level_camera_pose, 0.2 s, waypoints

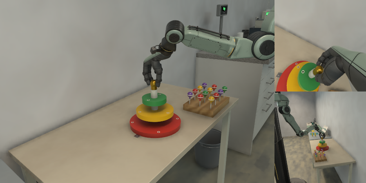R 57 327 994, 0 100 1, -54 -1 84, 28, tips 16 30 149, 32 77 150, 8 78 149, -14 51 67. Camera 547, -2 35 94, 100 6 0
R514582498500600501446499584028t500500500i500500500m500500500r500500500

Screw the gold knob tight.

R514581498501600500426500568028t500501500i499502500
